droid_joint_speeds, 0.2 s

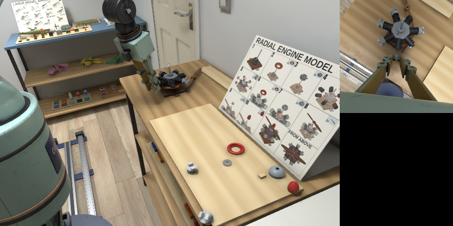R joints -22 40 144 -3 -21 -1, 545 214 869, 26 12 -96, 43 -90 0, 28. Torso joints 166. Camera 292 -753 1353, 26 80 -53, 93 -36 -9

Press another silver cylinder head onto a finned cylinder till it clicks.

[-0.03, 0.02, -0.02, 0.08, -0.06, 0.00, 0.85, 0.000]
